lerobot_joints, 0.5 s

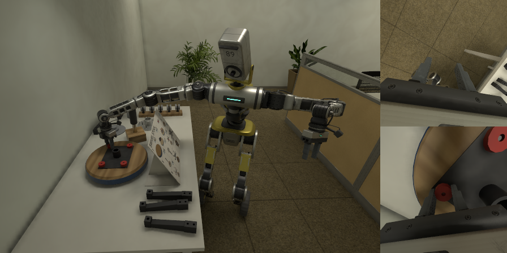R joints 67 70 -80 31 -84 77 153, 361 -695 82, 0 0 -100, 24 97 0, 33. L joints 109 102 -93 132 89 -90 -108, 320 390 254, 29 0 -96, 63 -75 19, 52. Torso joints 320. Base. Camera 1197 106 839, -82 -27 -51, -32 95 1
{"right_j1.pos": 66.8, "right_j2.pos": 70.3, "right_j3.pos": -79.5, "right_j4.pos": 30.8, "right_j5.pos": -84.0, "right_j6.pos": 77.4, "right_j7.pos": 152.8, "right_grip.pos": 30, "left_j1.pos": 109.3, "left_j2.pos": 101.5, "left_j3.pos": -93.0, "left_j4.pos": 131.9, "left_j5.pos": 89.3, "left_j6.pos": -90.1, "left_j7.pos": -108.4, "left_grip.pos": 47, "t1.pos": 320.4, "forward.pos": 0.0, "left.pos": 0.0, "turn_left.pos": 0.0}

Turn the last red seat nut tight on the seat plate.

{"right_j1.pos": 66.6, "right_j2.pos": 70.2, "right_j3.pos": -79.1, "right_j4.pos": 30.8, "right_j5.pos": -84.2, "right_j6.pos": 77.5, "right_j7.pos": 136.4, "right_grip.pos": 41, "left_j1.pos": 109.3, "left_j2.pos": 101.5, "left_j3.pos": -93.0, "left_j4.pos": 131.9, "left_j5.pos": 89.3, "left_j6.pos": -90.1, "left_j7.pos": -108.4, "left_grip.pos": 47, "t1.pos": 320.4, "forward.pos": -0.1, "left.pos": 0.1, "turn_left.pos": 0.0}
